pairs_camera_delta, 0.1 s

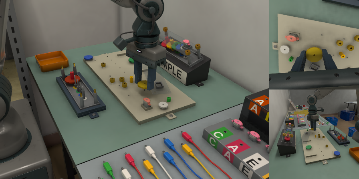R 28 -21 791, -2 85 53, -69 -39 60, 40. Camera 1275, 1 -85 -53

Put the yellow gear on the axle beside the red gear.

position x=-22 y=-28 z=-13 rotation rx=+0.1 ry=-3.8 rz=-2.4 grip=-40
